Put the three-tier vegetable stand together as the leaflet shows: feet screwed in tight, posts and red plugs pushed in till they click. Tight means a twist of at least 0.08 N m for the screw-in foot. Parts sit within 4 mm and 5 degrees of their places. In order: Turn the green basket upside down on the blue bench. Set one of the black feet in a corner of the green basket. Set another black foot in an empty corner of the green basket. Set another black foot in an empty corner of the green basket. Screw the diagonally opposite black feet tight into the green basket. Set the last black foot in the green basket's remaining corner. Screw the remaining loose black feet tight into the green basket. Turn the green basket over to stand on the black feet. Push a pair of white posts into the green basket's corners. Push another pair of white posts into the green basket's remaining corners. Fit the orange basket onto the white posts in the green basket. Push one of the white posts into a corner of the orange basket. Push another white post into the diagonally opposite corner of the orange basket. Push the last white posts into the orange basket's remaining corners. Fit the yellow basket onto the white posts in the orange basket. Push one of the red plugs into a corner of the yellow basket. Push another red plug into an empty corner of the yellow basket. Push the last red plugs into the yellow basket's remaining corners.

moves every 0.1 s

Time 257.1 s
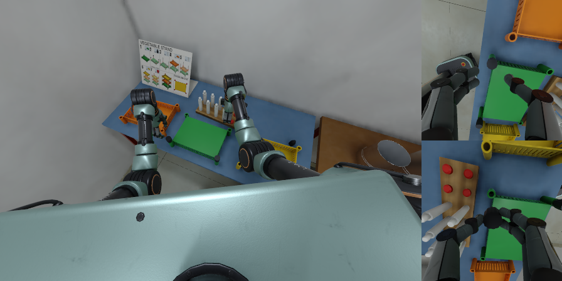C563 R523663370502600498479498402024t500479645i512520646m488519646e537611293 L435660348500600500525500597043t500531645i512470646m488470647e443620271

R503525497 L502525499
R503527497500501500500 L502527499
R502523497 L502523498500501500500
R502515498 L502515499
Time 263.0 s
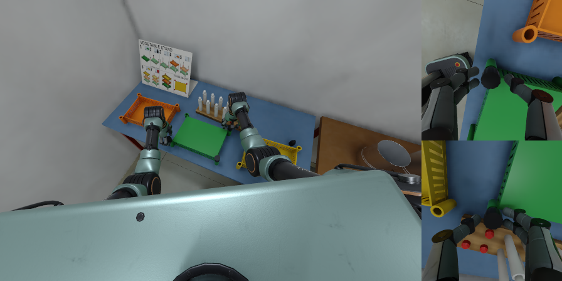C563 R529683369501600500400501501037t500473645i512527647m488527647e543614291 L437684349500600500518500598043t500531645i512470646m488470647e443621269

R500499500500449500500
R500499500500449500500
R500499500500450500500
R500498500500451500500
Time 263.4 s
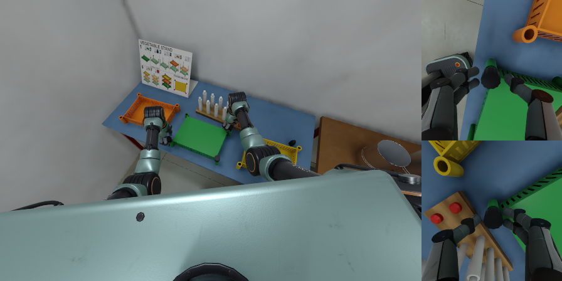C563 R529683369500600500427501431037t500473645i512527647m488527647e543614291 L437684349500600500518500598043t500531645i512470646m488470647e443621269

R500499499500450500500
R499499499500451500500
R499499499500453500500
R499499499500470500500
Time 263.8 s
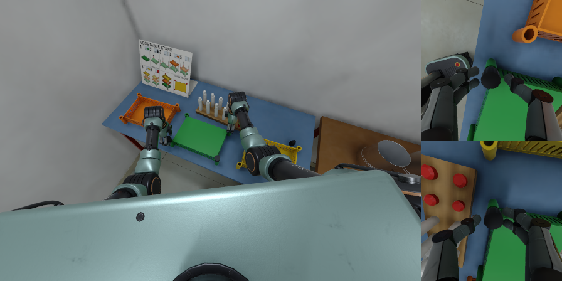C563 R529683369500600500487500401037t500473645i512527647m488527647e543614291 L437684349500600500518500598043t500531645i512470646m488470647e443621269

R500499498500490500500
hold
hold
Rt500503500i500496500m500496500 Lt500496500i500504500m500504500
Rt500511500i500489500m500488500 Lt500488500i500512500m500512500
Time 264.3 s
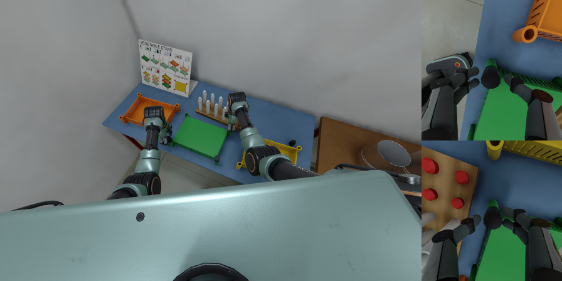C563 R529683369500600500491500400036t500473645i512526647m488526647e543614291 L437684349500600500518500598042t500530645i512471646m488471647e443621269

Rt500502500i500498500m500498500 Lm500512500
Rt500501500i500498500m500498500 Lt500495500i500504500m500504500
Rt500502499i500498499m500498499 Lt500497499i500502499m500502499
Rt500507498i500494498m500493498 Lt500493497i500505498m500505498
Rt500511497i500491497m500491497 Lt500489496i500508497m500508497
Rm500491498 Lm500507498
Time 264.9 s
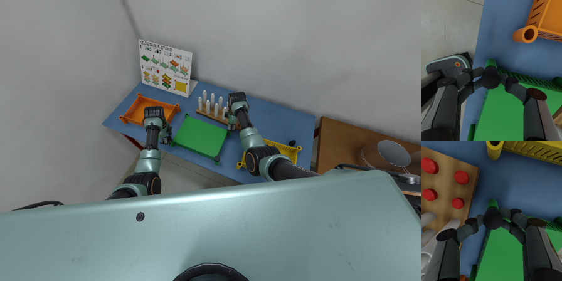C563 R529683369500600500491500400024t500479645i512520646m488520646e543614291 L437684349500600500518500598024t500521645i512479646m488480646e443621269

Ri500492498 Li500508498m500507498
Rm500492498
hold
L500498499m500507498
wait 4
L500498500
hold
hold
hold
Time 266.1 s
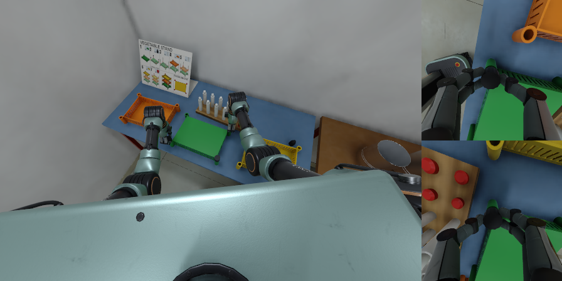C563 R529683369500600500491500400023t500479645i512520646m488520646e543614291 L437683349500600500518500598023t500520645i512480646m488480646e443620269

R501499499500523500500 L500498498500522500500
R501499499500546500500 L500498498500545500500
R501499499500553500500 L500499498500553500500
R501499498500554500500 L501499498500554500500
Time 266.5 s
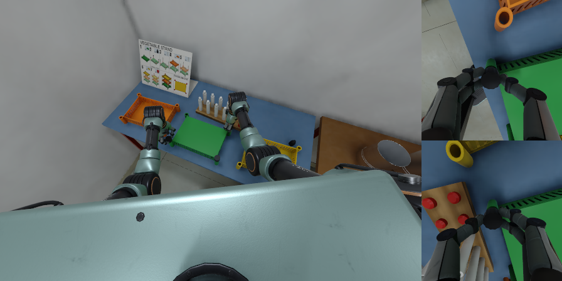C563 R529683369500600500433500426023t500480645i512520646m488520646e543614291 L437683348500600500573500568023t500520645i512480646m488480646e443621269

R501499498500554500500 L501499498500554500500
R501499498500554500500 L501499499500554500500
R501499498500554500500 L500499498500554500500
R501499498500554500500 L500498498500555500500
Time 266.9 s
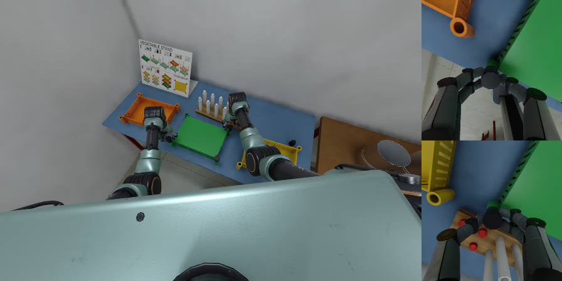C563 R529684369500600500400500498023t500480645i512520646m488520646e543614291 L437684348500600500600500493023t500520645i512480646m488480646e443621269

R500499498500555500500 L500498498500556499500
R500499498500555500500 L500499498500555499500
R500499498500555500500 L499499498500554500500
R500499498500555500500 L499499498500554500500
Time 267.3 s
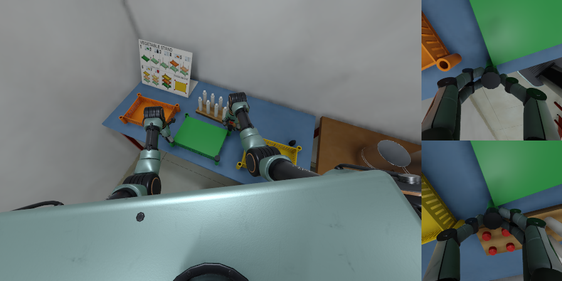C563 R529684368500600500431500572023t500480645i512520646m488520646e543614290 L437684348500600499563499422023t500520645i512480646m488481646e443621268

R500499498500554500500 L500498499500554500500
R499499499500555500500 L499499499500555500500
R499499499500555500500 L499499499500556500500
R499499499500554500500 L499499499500554500500
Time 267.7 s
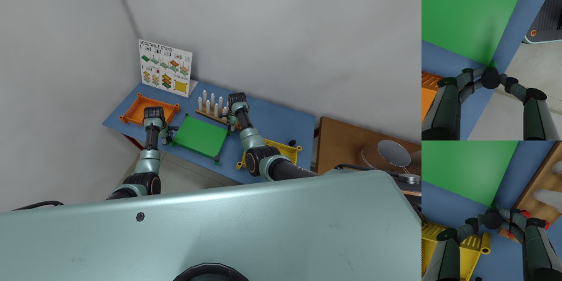C563 R529684368500600499505501600023t500479645i512520646m488520646e543614291 L436684348500600499486499401023t500520645i512480646m488480646e443621269

R499499499500555500500 L499498499500555500500
R499499499500555500500 L499498499500555500500
R500499500500555500500 L500499500500555500500
R500499500500555500500 L500499500500555500500
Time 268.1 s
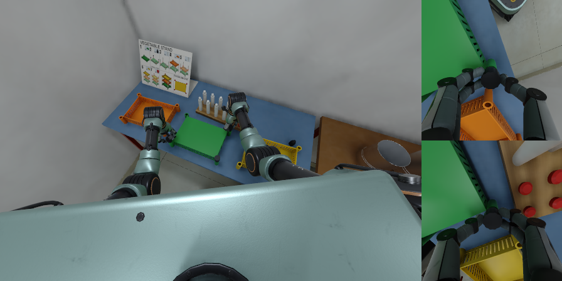C563 R528684368499600499577501564023t500479645i512520646m488520646e543614291 L436684348500600500418499443023t500520645i512480646m488480646e442621269

R500499500500555499500 L500498500500555500500
R500499499500556500500 L500498500500556500500
R500499499500556500500 L500499500500556500500
R500499499500554500500 L500499500500554500500
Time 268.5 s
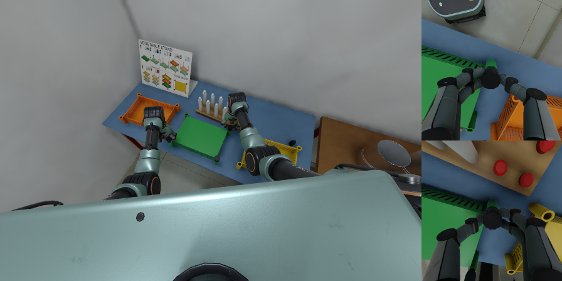C563 R528684369499600500600501496023t500479645i512520646m488520646e543614291 L436684348500600500401500513023t500520645i512480646m488480646e442621269

R500499500500554500500 L500498500500553500500
R501499500500554500500 L501498499500554500500
R501499500500554500500 L501499499500555500500
R501499499500552499500t500507498i500495499m500494498 L501499499500552500500t500493498i500506498m500505499
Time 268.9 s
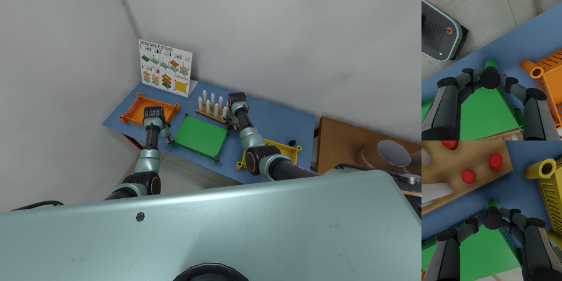C563 R528684369499600500559500419023t500479645i512520646m488520646e543614291 L436684349500600500449500586023t500520645i512480646m488480646e442620269

R501499499500533499500t500502499i500498499m500498499 L501499500501533500500t500498499i500502499m500502499
R501499499500512500500t500499500i500501500m500501500 Lt500501500i500499500m500499500
Rt500498500i500502500m500502500 Lt500502500i500498500m500498500
Rt500497500i500503500m500503500 L500498499500500500500t500503500i500497500m500497500
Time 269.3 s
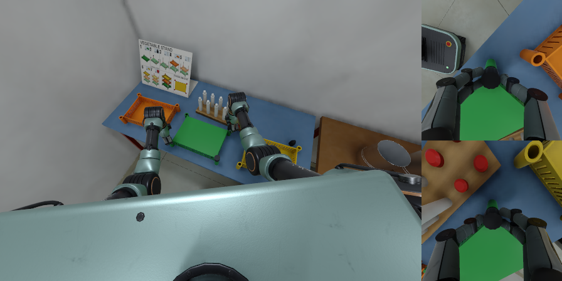C563 R529684369500600500542500409027t500477645i512521646m488522647e543614291 L436684349500600501466499594027t500523645i512478646m488479646e443621269

Rt500496500i500504500m500504500 Lt500504500i500496500m500496500
Rt500495500i500505500m500505500 Lt500504500i500496500m500495500
Lt500503500i500497500
Lt500502500
Li500499500
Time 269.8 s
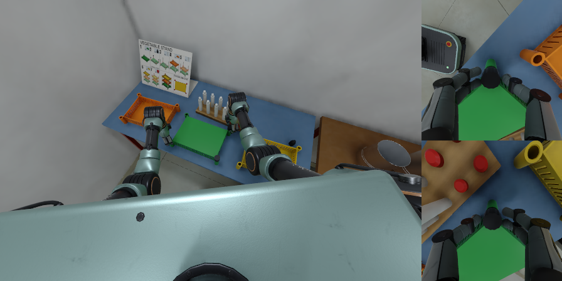C563 R529684369500600500542500409037t500472645i512526646m488527647e543614291 L436684349500600500466499594036t500527645i512474646m488474646e442620269

R500499499500496500500 L500499499500496500500
R500499499500477500500 L500499498500477500500
R499499498500457500500 L500499498500457500500
R499498498501448500500 L500499498500448500500
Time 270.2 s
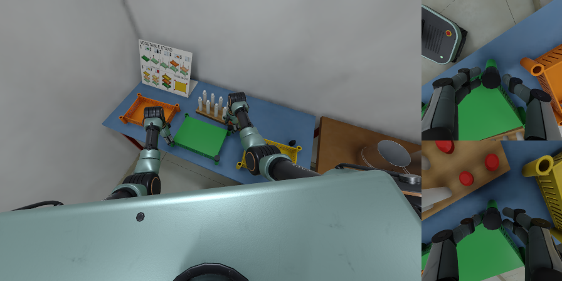C563 R528684369500600500569500428038t500472645i512527646m488527647e543614291 L436684349500600500438500578037t500528645i512473646m488473646e442621269

R500499498501445500500 L500499499500445500500
R500499498500445500500 L500499498500445500500
R500499498500446500500 L500499498500446500500
R500498498500445500500 L500499498500444500500
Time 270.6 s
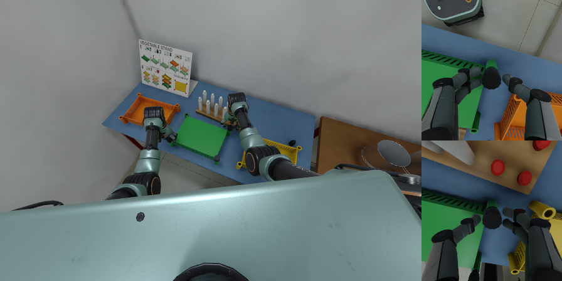C563 R528684369500600500600500501038t500472645i512527646m488527647e543614291 L436684348500600500400500508037t500528645i512473646m488473646e442621269

R500499498500444500500 L500499498500444500500
R500499498500445500500 L500499498500446500500
R501499498500445500500 L500499498500445500500
R501499499500445500500 L501499499500444500500
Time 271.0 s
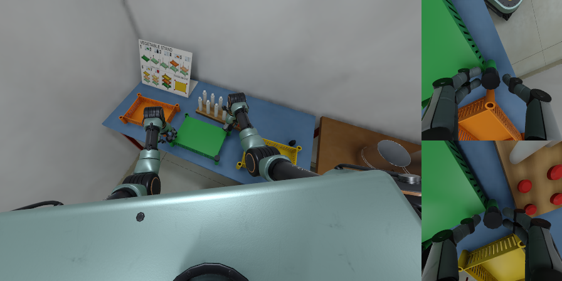C563 R528684368500600500574500567038t500472645i512527646m488527647e543614290 L436684348500600499420499440037t500528645i512473646m488473646e442621269

R501499499500445500500 L501499499500445500500
R501498499500445500500 L501498499500446500500
R502499499500445500500 L501498499500445500500
R502499499500446500500 L501499499500445500500
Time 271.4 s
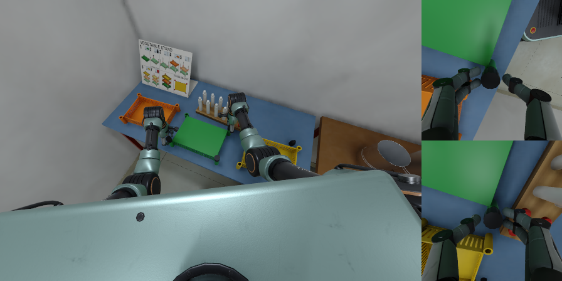C563 R529684368500600500492500600038t500472645i512527646m488527647e543614291 L436684348500600499500499400037t500528645i512473646m488473646e442621269

R501499499500444500500 L501499499500444500500
R501499499500446500500 L501499499500446501500
R501499500500446500500 L501499499500446501500
R501499500500446500500 L501499500501446500500
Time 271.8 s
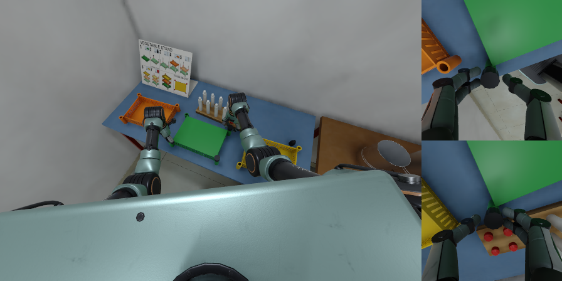C563 R529684368500600500421500561038t500472645i512527646m488527647e543614291 L437684348500600499574499432037t500528645i512473646m488473646e443621269

R500498500500445500500 L501499500501445500500
R500499499500445500500 L500499500500445500500
R500499500500446500500 L500499500500446500500
R500499500500445500500 L500499500500445500500
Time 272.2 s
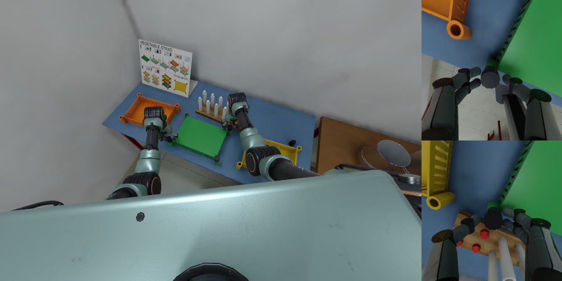C563 R529684369500600500401500484038t500472645i512527646m488527647e543614291 L437684348500600500600500508037t500528645i512473646m488473646e443621269

R500498500500445500500 L500499500500445500500
R500499499500446500500 L500499500500446500500
R499499499500446500500t500503500i500496500m500496500 L499499499500446500500t500496500i500504500m500504500
R499499499500445500500t500511500i500489500m500489500 L499499499500445500500t500489500i500511500m500511500
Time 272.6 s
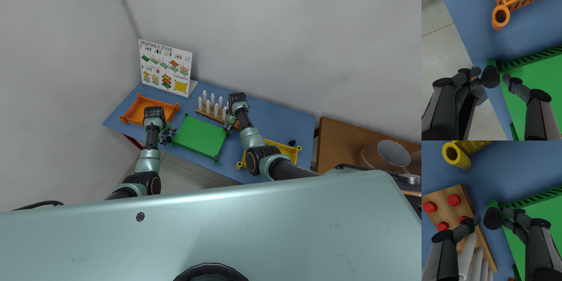C563 R529684369500600500445500417037t500472645i512526646m488526647e543614291 L437684349501600500562500578036t500527645i512474646m488474646e442620269

R499499499500448500500t500508500i500493500m500492500 L499499499500449501500t500497500i500502500m500502500
R500499499500468500500t500503499i500498499m500497499 L500499500500469501500t500498500i500502500m500502500
Rt500505498i500497498m500496498 L500499499500489500500t500498500i500502500m500501500
Rt500509496i500494497m500493497 Lt500493498i500506499m500505499
